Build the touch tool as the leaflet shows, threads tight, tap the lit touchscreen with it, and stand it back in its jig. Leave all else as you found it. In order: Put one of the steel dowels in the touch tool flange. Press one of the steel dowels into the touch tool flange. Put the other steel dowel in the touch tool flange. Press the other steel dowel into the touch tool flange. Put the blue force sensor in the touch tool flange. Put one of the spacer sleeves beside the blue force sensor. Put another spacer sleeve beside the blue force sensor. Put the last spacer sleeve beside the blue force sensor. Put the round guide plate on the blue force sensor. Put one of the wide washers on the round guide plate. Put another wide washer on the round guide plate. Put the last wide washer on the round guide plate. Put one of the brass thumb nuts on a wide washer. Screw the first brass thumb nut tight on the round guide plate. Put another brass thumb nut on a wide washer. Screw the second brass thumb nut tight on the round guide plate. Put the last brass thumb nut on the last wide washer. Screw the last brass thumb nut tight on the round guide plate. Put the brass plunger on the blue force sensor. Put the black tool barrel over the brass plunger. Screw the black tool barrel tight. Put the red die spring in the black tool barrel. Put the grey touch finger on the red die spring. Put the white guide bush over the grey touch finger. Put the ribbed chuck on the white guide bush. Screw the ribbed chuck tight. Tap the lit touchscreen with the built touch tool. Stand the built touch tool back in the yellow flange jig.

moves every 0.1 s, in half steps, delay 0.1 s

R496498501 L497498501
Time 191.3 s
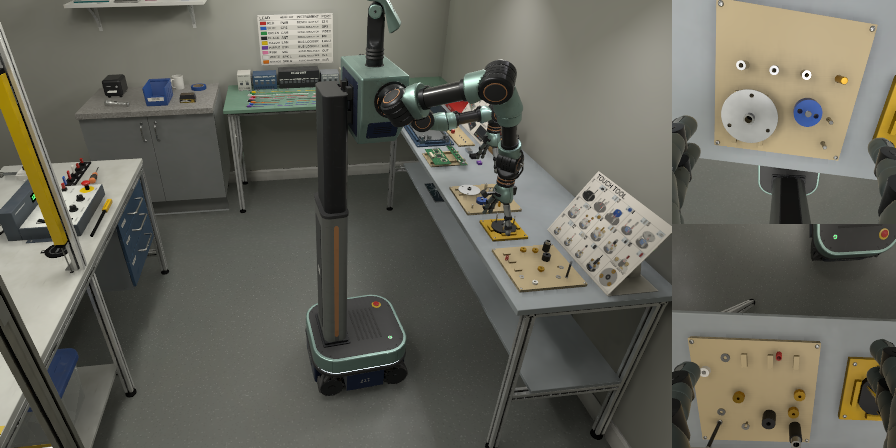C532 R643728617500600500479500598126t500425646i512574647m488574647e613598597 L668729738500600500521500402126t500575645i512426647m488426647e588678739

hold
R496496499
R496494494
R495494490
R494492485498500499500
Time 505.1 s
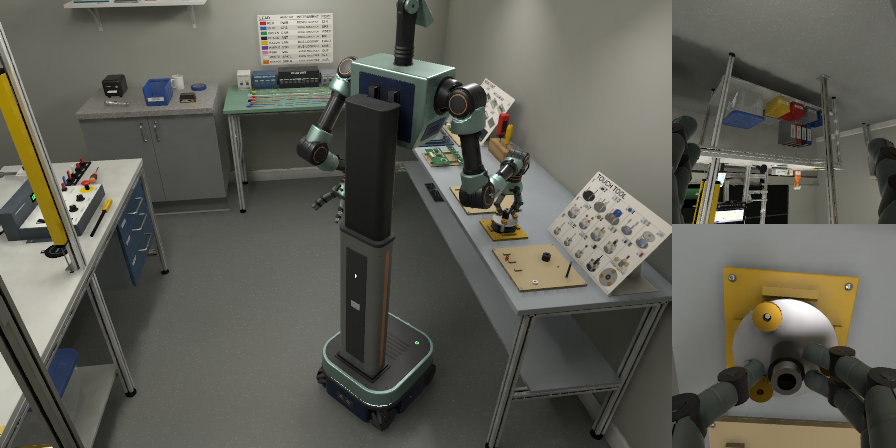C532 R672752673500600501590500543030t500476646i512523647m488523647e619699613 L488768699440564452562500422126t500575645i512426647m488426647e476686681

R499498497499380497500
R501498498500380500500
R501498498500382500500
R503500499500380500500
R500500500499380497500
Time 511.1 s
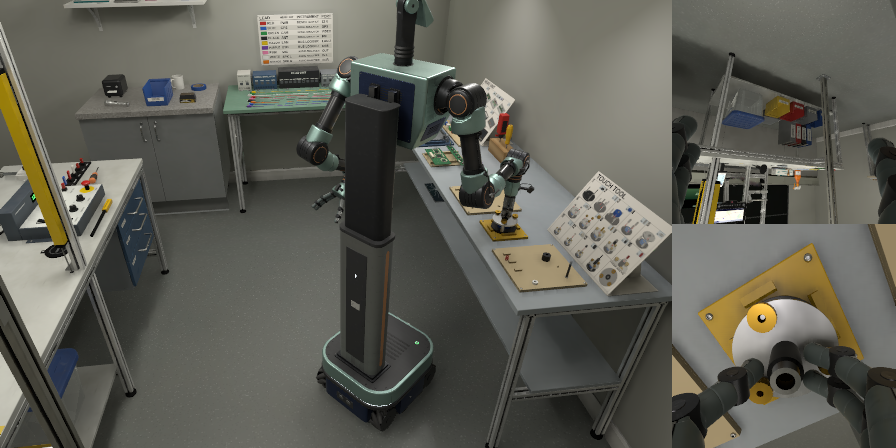C532 R672753673500600501495501400030t500476646i512523647m488523647e619699614 L488768699440564452562500422126t500575645i512426647m488426647e476686681

R496498499498382499500
R498498499498380499500
R498500499500380500500
R499500497500380500500
R497498497500382500500
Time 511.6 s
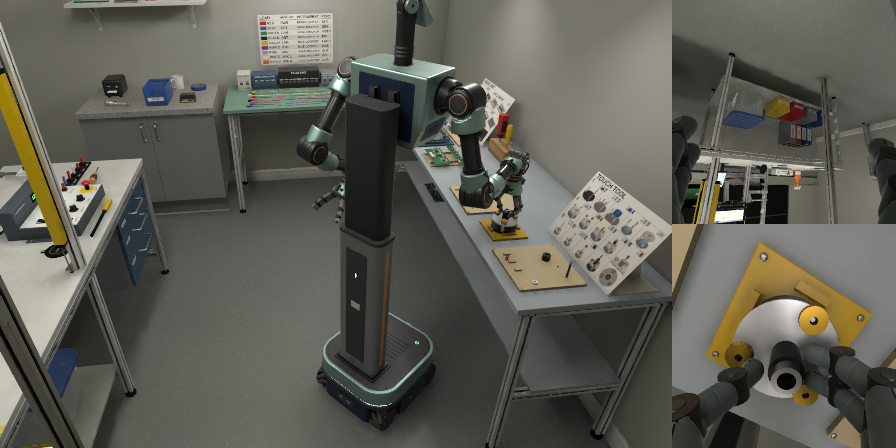C532 R672753673500600500585500447030t500476646i512523647m488523647e619699614 L488768699440564452562500422126t500575645i512426647m488426647e476686681

R499498497501380498500
R499498497500382500500
R499498497498382499500
R498498499498380499500
R498500499500382500500
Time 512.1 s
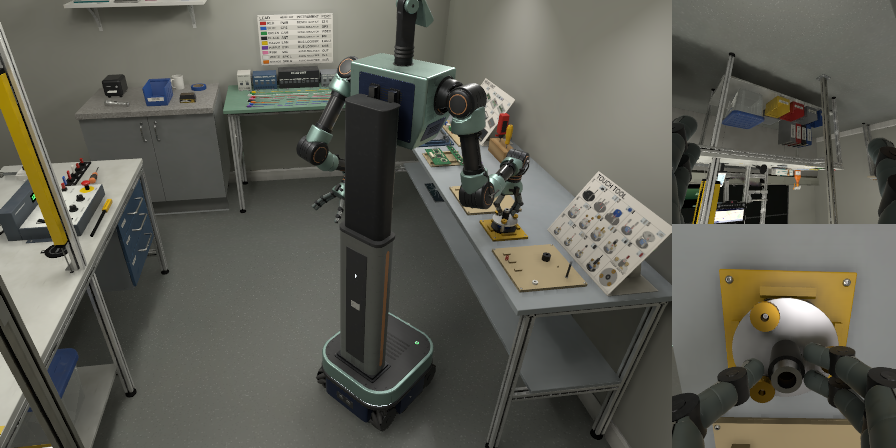C532 R672753673501600500592499539030t500476646i512523647m488523647e619699614 L488768699440564452562500422126t500575645i512426647m488426647e476686681

R501500498500380500500
R501500496500380500500
R501498498500380500500
R501498498498380499500
R502498501499380497500
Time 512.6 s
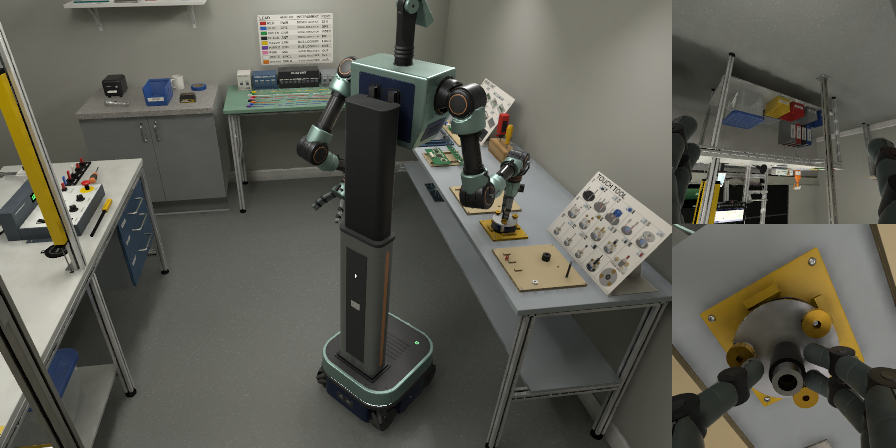C532 R672753672500600500511500599030t500476646i512523647m488523647e619699613 L488768699440565452562500422126t500575645i512426647m488426647e476686681

R500498500500380500500
R500498500500378500500
R500498500498380499500
R500500500499378497500
R500498500500380500500
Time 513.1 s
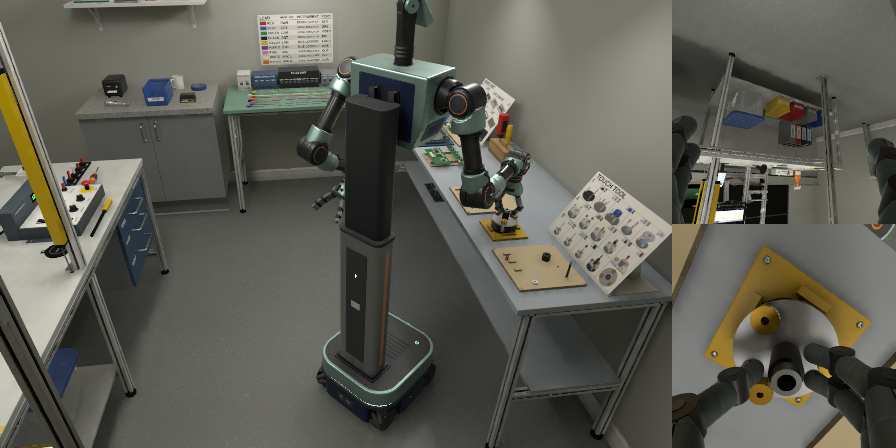C532 R673753672501600500418500557030t500476646i512523647m488523647e619699614 L488768699440564452562500422126t500575645i512426647m488426647e476686681

R500498500500382500500
R499498502500382500500
R499500502499382497500
R499498502499378497500
R497498501500404500500t500506500i500494500m500495500
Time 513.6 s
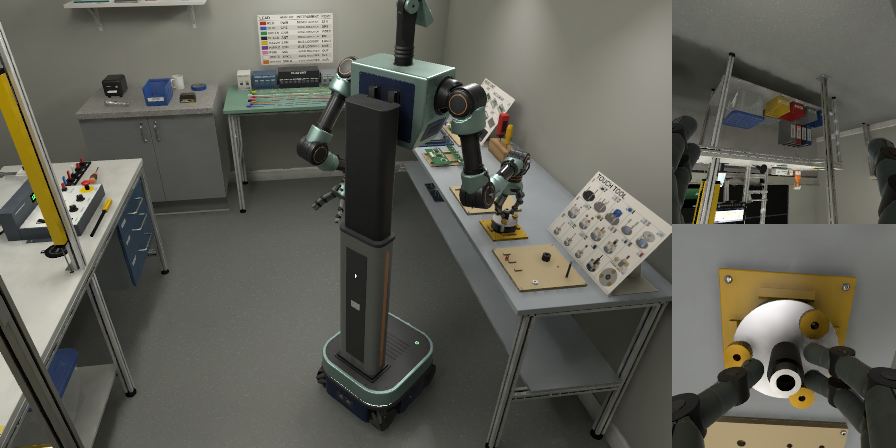C532 R673753673501600500410501457030t500476646i512523647m488523647e619699614 L488768699440564452562500422126t500575645i512426647m488426647e476686681

R497498501500450500500
Rt500506500i500494500m500495500
Rt500506500i500494500m500495500
Rt500501500i500494500m500495500
Rt500504498i500497498m500498499
Rt500510496i500493497m500494498
Rt500517493i500489495m500490496
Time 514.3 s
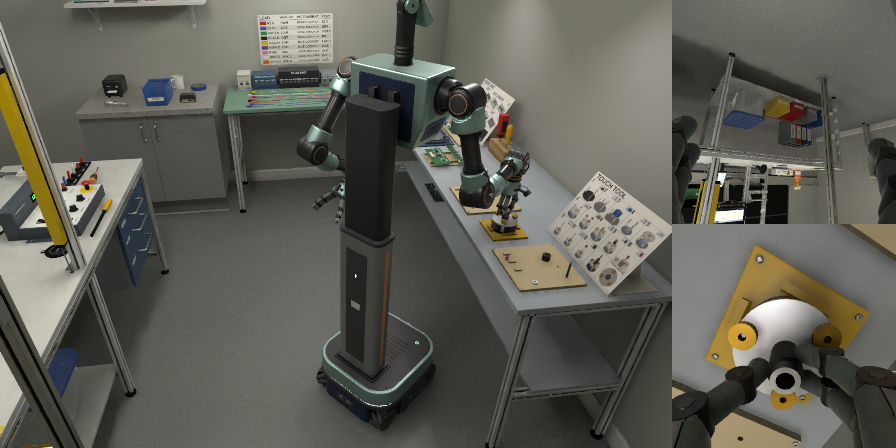C532 R673753673501600500421501438018t500482646i512516647m488517647e619699614 L488768699440564452562500422126t500575645i512426647m488426647e476686681

R501498498500526500500t500518492i500488495m500489495
R499498497500570500500m500488496
R499498497502606501500i500488495
R499498497502618501500t500516493
R497498497502618501500
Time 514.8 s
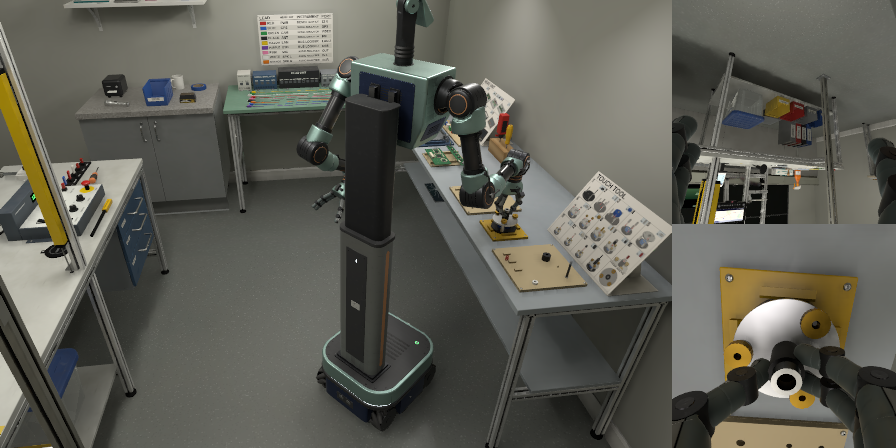C532 R673753673501600501400501497016t500483645i512516646m488516646e619699614 L488768699440564452562500422126t500575645i512426647m488426647e476686681

R497498497500620500500
R497498497500618500500
R497498497500620500500
R497498497502620501500
R496498499502620501500
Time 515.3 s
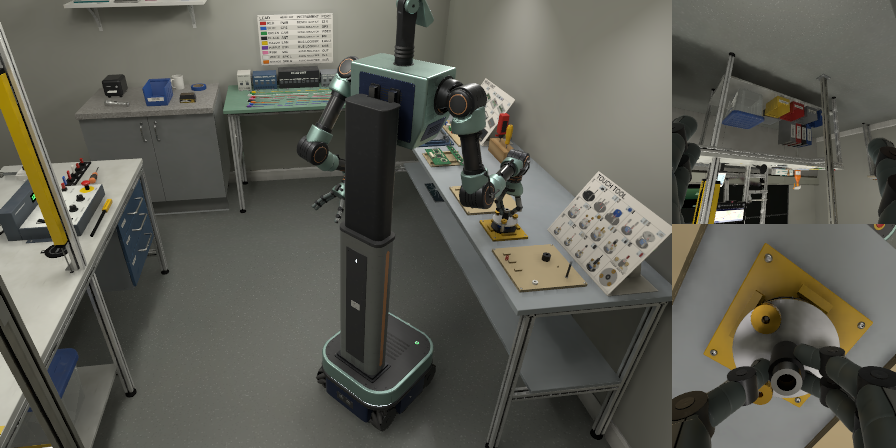C532 R673753672501600500449500586016t500483645i512516646m488516646e619699613 L488768699440564452562500422126t500575645i512426647m488426647e476686681

R496498499502620501500
R496498499502622501500
R496498499502620501500
R497498501499620502500
R497498501499618502500
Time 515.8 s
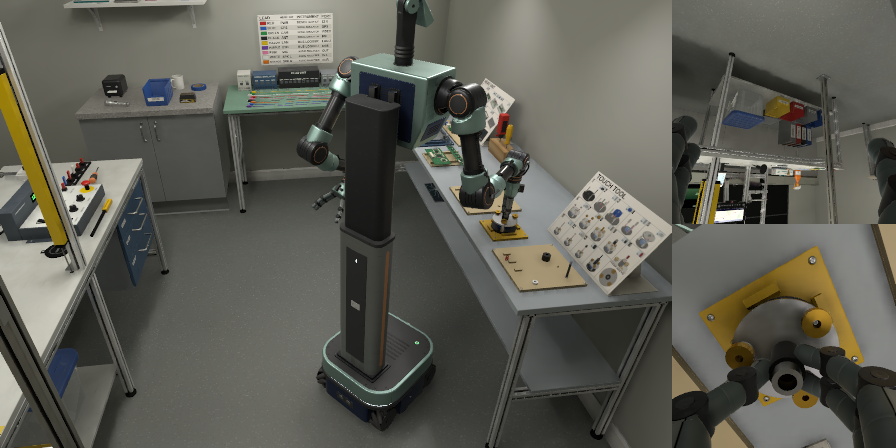C532 R672753672501600500550499587016t500483645i512516646m488516646e619699613 L488768699440564452562500422126t500575645i512426647m488426647e476686681

R497498501502620501500
R497498501503622499500
R497498501500620500500
R499498502500620500500
R500498500502618501500
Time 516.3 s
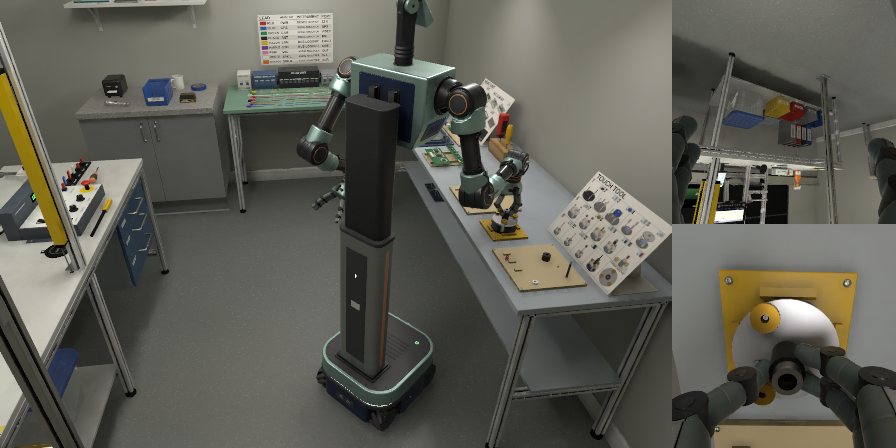C532 R672753673501600500600499499016t500483645i512516646m488516646e618699614 L488768699440564452562500422126t500575645i512426647m488426647e476686681

R500498500502622501500
R500498500502622501500
R500498500500620500500
R500498500500618500500
R501498498502620501500
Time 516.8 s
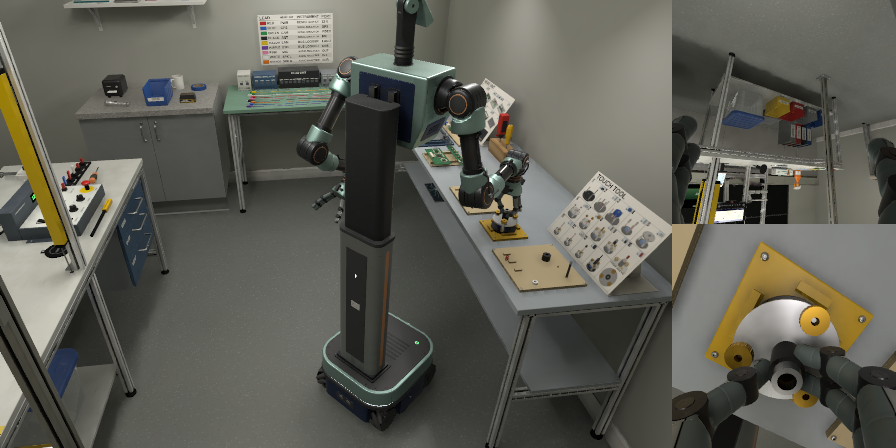C532 R672753673501600500538500407016t500483645i512516646m488516646e618699614 L488768699440564452562500422126t500575645i512426647m488426647e476686681

R501498498502622501500t500510497i500492498m500493498
R501498498500622500500t500502500i500499500m500499500
R501498498500606500500t500499500i500501500m500501500
R501498498500564500500t500498500i500503500m500503500
Rt500497499i500504499m500504499
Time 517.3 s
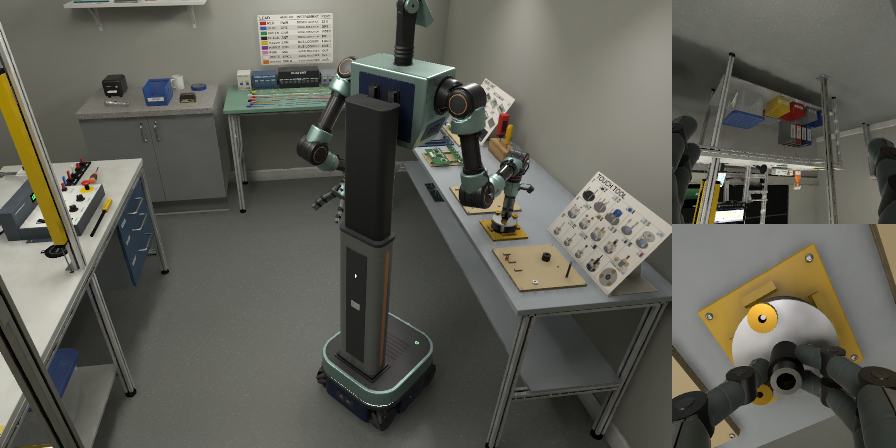C532 R673753673501600500460500409020t500481646i512517647m488518647e619699614 L488768699440565452562500422126t500575645i512426647m488426647e476686681

R498498499500504500500t500496499i500505500m500505500
Rt500496499
Rt500497500i500503500
R498498499500486500500i500502500
R498498499500444500500
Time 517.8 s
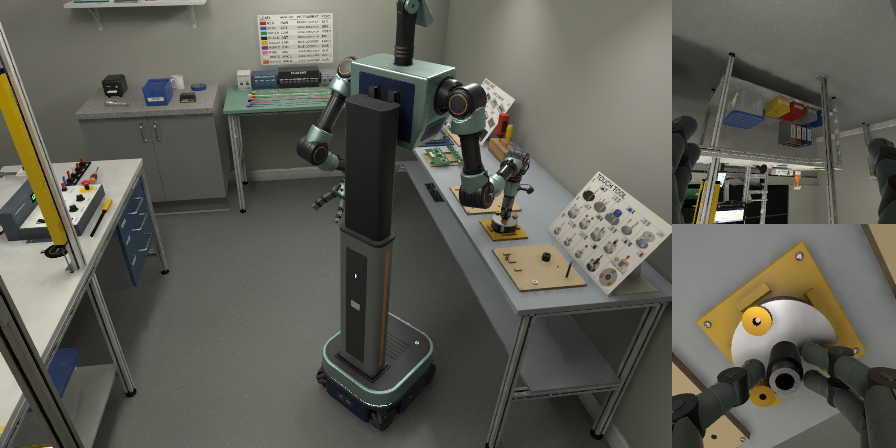C532 R672753673501600500461500408029t500476645i512522646m488523647e619699614 L488768699440565452562500422126t500575645i512426647m488426647e476686681

R498500499500402500500
R498500499500384500500
R498498499500380500500
R498498499500380500500
R498498499500382500500
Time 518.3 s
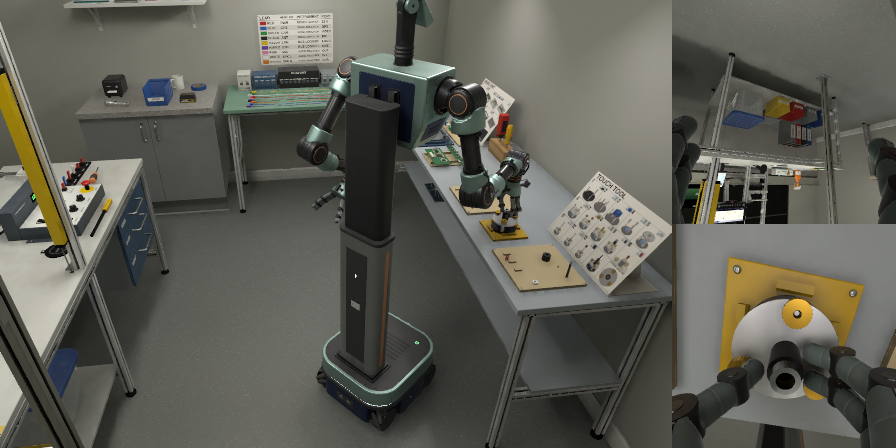C532 R672753673500600500553500415030t500476645i512523646m488523647e619699614 L488768699440564452562500422126t500575645i512426647m488426647e476686681

R496500499498380499500
R499498497499378497500
R499498497500382500500
R499498497500382500500
R499500497500380500500
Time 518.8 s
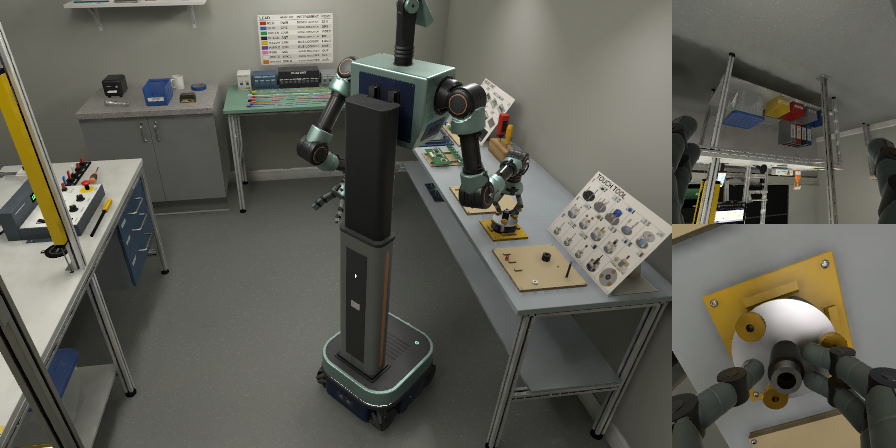C532 R672753673500600500600500506030t500476645i512523646m488523647e619699614 L488768699440565452562500422126t500575645i512426647m488426647e476686681

R499500497500380500500
R501498498500380500500
R501498498498382499500
R501498498499380497500
R500498500500380500500
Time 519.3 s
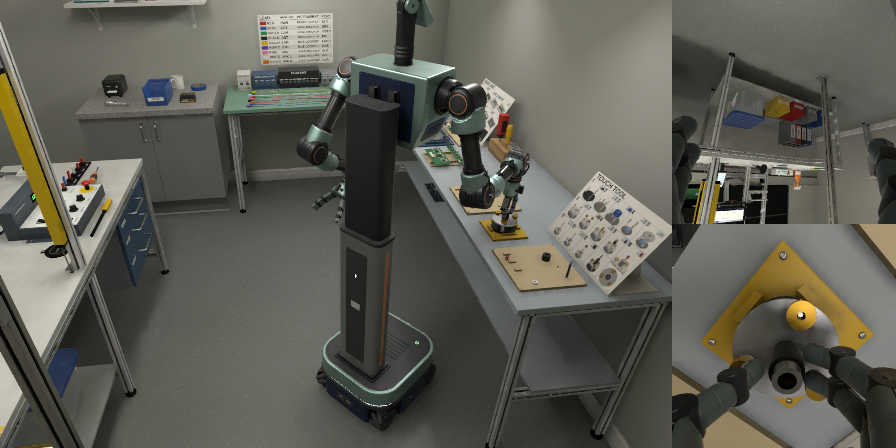C532 R672753672501600500543499590030t500476645i512523646m488523647e619699613 L488768699440564452562500422126t500575645i512426647m488426647e476686681

R500498500500404500500t500504500i500496500m500495500
R500500500500448500500
Rt500504500i500496500m500495500
R498498499500498500500t500504500i500496500m500495500
Rt500504500i500496500m500495500
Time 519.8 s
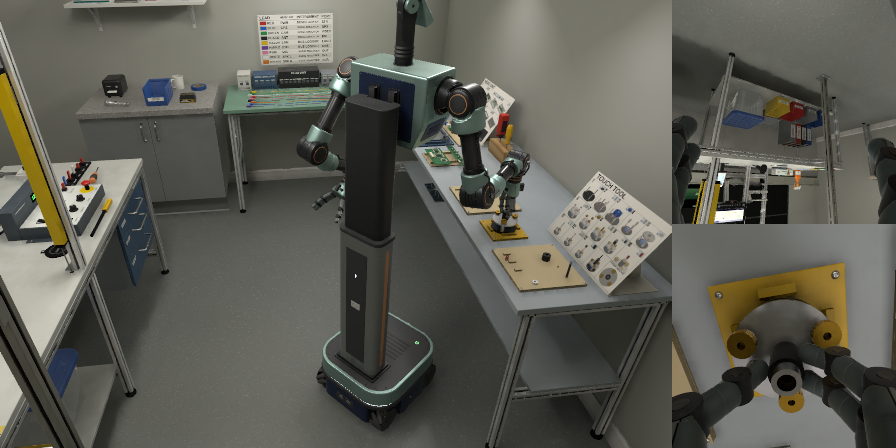C532 R672753672500600501500499600021t500480645i512518646m488518647e619699613 L488768699440564452562500422126t500575645i512426647m488426647e476686681

Rt500499500i500496500m500499500
Rt500504498i500497499m500496498
Rt500517493i500488495m500486494
Rt500529485i500479490m500477489
Rt500533482i500475488m500473487
R498498499500520500500t500530484i500477490m500475489
R498498499500562500500t500524489i500482493m500479492
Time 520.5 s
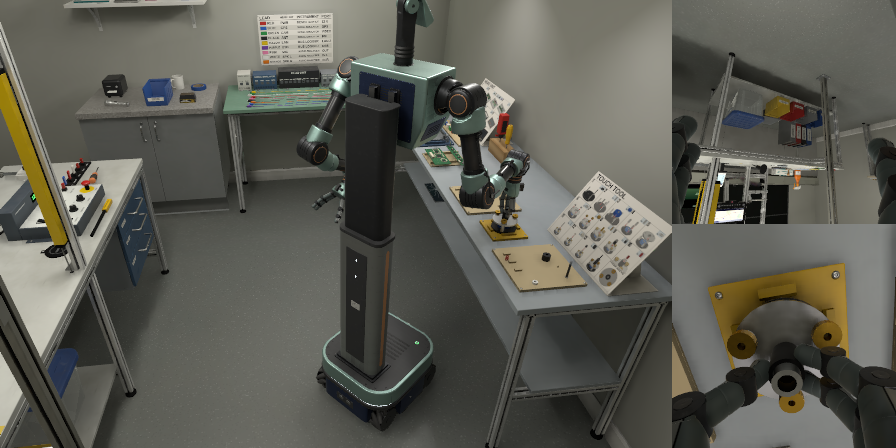C532 R672753672500600500504500600016t500483644i512516646m488516646e619699613 L488768699440564452562500422126t500575645i512426647m488426647e476686681

R498498499500598500500t500522490i500484493m500481492
R498498499500612500500
R498498499500614500500m500480492
R498498499500614500500t500524488i500482492m500479491
R500498500502616501500t500522490i500483493m500480492
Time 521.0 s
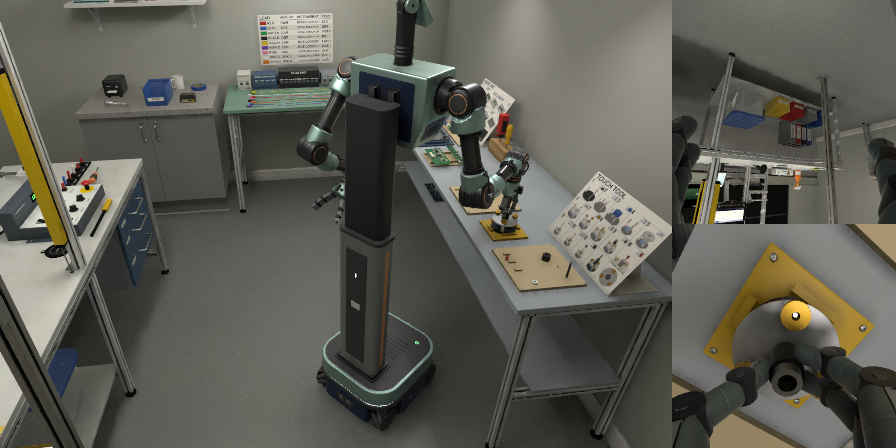C532 R672753673501600500583499556016t500483644i512516646m488516646e618699614 L488768699440564452562500422126t500575645i512426647m488426647e476686681

R500498500502614501500t500525488i500481492m500478491
R498498499500616500500t500528485i500478490m500475489
R498498499500614500500t500531483i500476489m500473488
R500498500502614501500
R501498498502614501500
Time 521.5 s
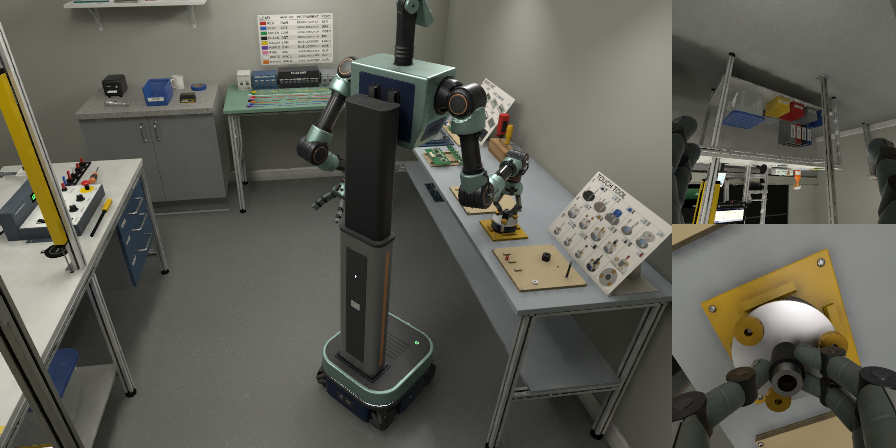C532 R672753673501600501587500450016t500483644i512515646m488516646e618699614 L488768699440564452562500422126t500575645i512426647m488426647e476686681

R499498497502616501500t500529484i500478490m500475488
R499498497500614500500m500474487
R496498499499592502500t500530483m500472486
R496498499500554500500
hold
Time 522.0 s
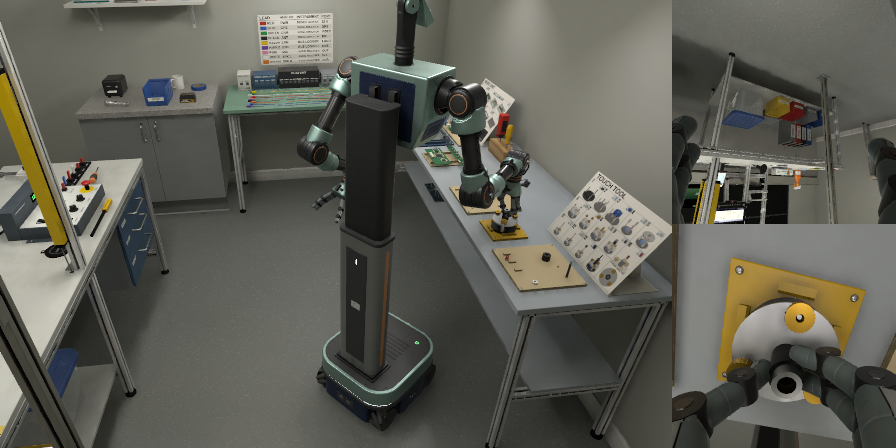C532 R673753673501600500532500405014t500483644i512512645m488517646e619699615 L488768699440564452562500422126t500575645i512426647m488426647e476686681

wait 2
Rt500517493i500490496m500483494
Rt500502500i500499500m500498500
Rt500499500i500501500m500501500
Rt500498500i500503500m500502500
Rt500497499i500503499m500503499
Rt500497499i500503499
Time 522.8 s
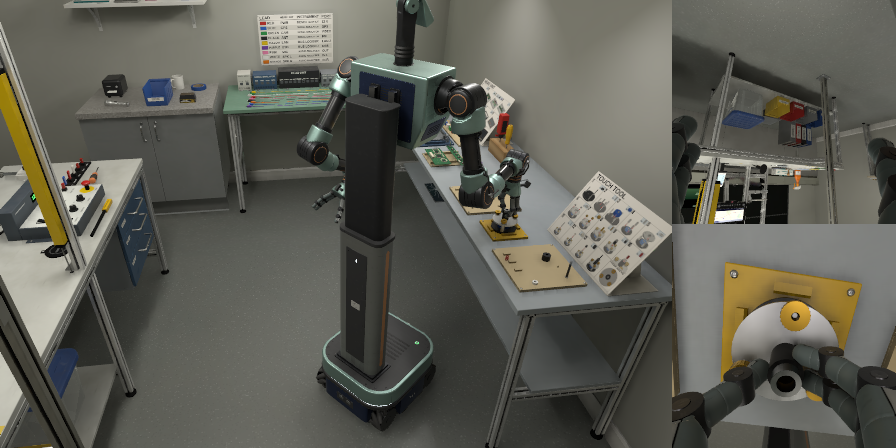C532 R673753673501600500531500405020t500480645i512516646m488519647e619699614 L488768699440564452562500422126t500575645i512426647m488426647e476686681

R496498499m500503500
Rt500499500i500502500
R498492499t500501500m500501500
R498480499
R498466499t500497501i500503501m500499500
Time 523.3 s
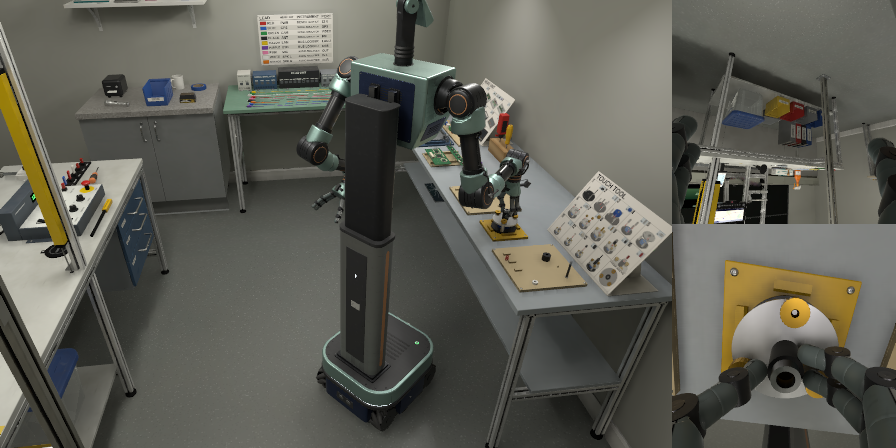C532 R672751673501600500531500405024t500479644i512519645m488522647e619699614 L488768699440564452562500422126t500575645i512426647m488426647e476686681

R498454499t500504500i500497500m500494499
R500452500t500515495i500488497m500485496
R501464498t500527488i500479492m500477491
R501480498t500499501i500501501m500500501
R498492499t500488506i500510504m500510504
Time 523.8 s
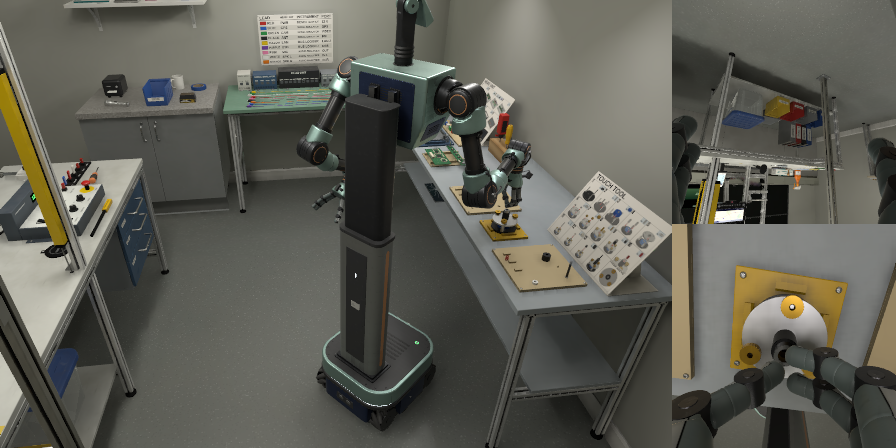C532 R672742673501600500531500405000t500496638i512506642m488506642e621698613 L488768699440564452562500422126t500575645i512426647m488426647e476686681

Rt500484507m500513505
hold
hold
B497499500
B488495500
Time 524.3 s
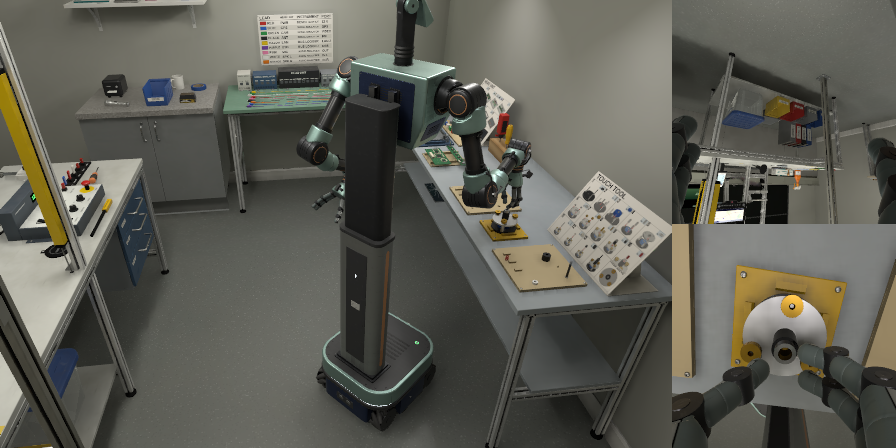C532 R672742673501600500531500405022t500480645i512519647m488518647e621698613 L488768699440564452562500422126t500575645i512426647m488426647e476686680

B474488501
R496496492502500501500 B460481501
B450477501
B447476501
B447477501
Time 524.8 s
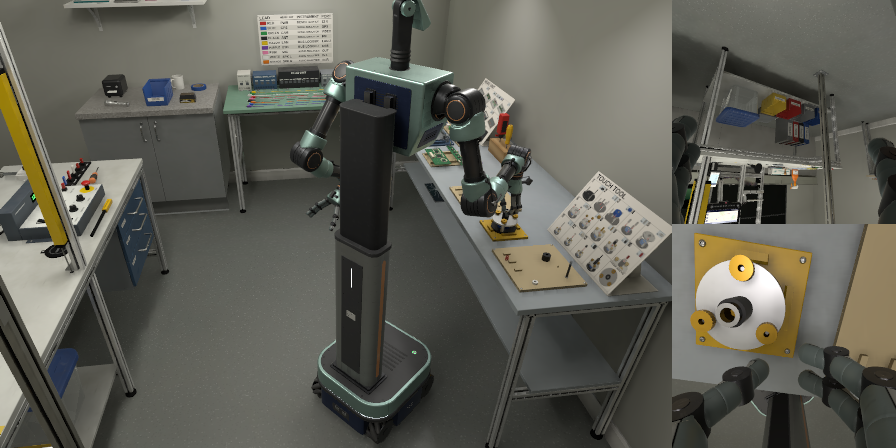C532 R664742652501600501531501405022t500480645i512519647m488518647e614698591 L480768677441565452562500422126t500575645i512426647m488426647e469686659

B453479501
B465484500
B480491500
hold
hold
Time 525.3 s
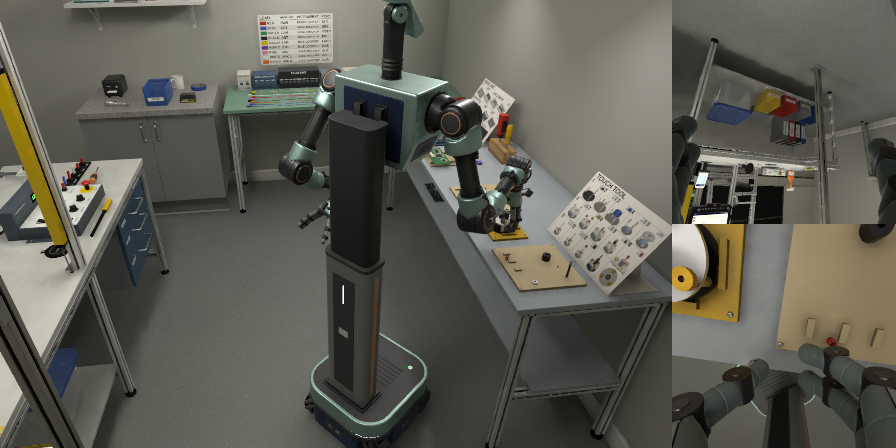C532 R659742635501600501531501405022t500480645i512519647m488518647e609698576 L474768661441565452563500422126t500575645i512426647m488426647e463686643

hold
hold
hold
hold
R498494493500486500500
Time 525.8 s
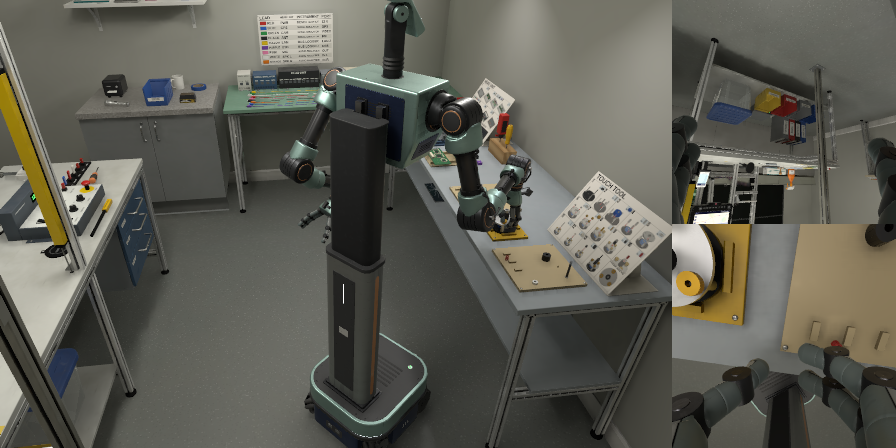C532 R659742636501600501531500405022t500480645i512519647m488518647e609698576 L475768662441565452563500422126t500575645i512426647m488426647e463686643

R499492496500466500500
R500494494500440500500
R499502489498420499500
R498506487498408499500
R499506485498404499500
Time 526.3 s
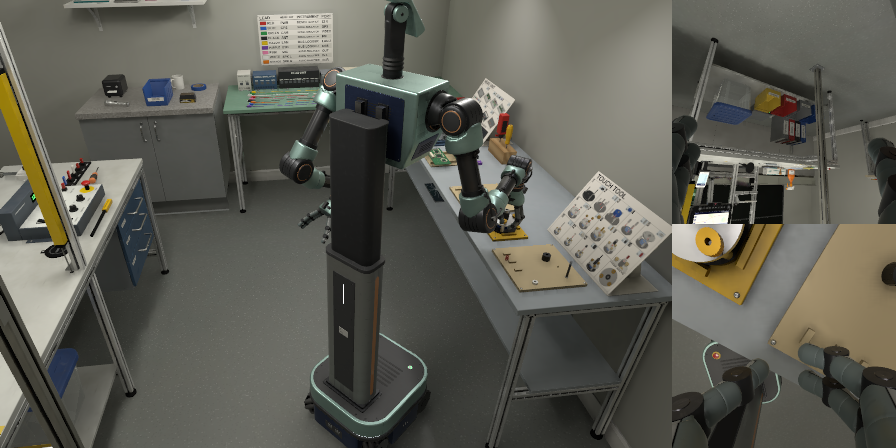C532 R659742634501600500577500436022t500480645i512519647m488518647e609697574 L475768662441564452563500422126t500575645i512426647m488426647e463686643

R499508485500402500500
R499510485500402500500
R499512485498404499500
R499512485498404499500
R498512487498402499500
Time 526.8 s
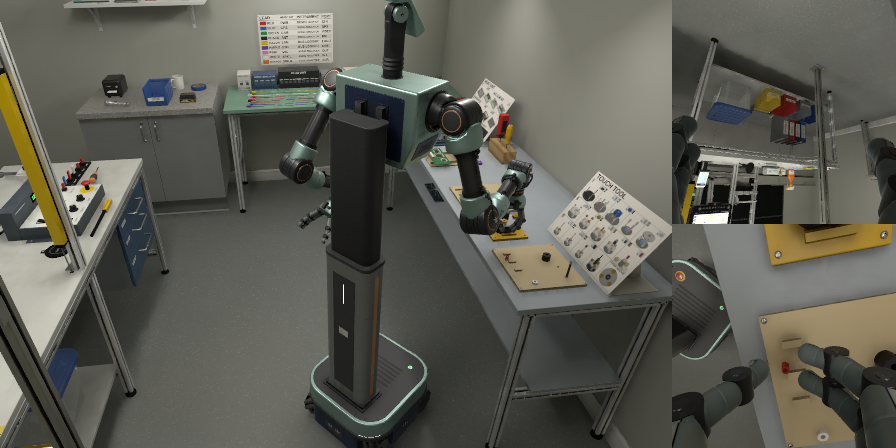C532 R659745630501600500599499516022t500480645i512519647m488518647e609697569 L475768662441564452563500422126t500575645i512426647m488426647e463686643

R497514484500402500500
R499514485500402500500
R499514485498402499500
R499514485498402499500
R499514485498402499500
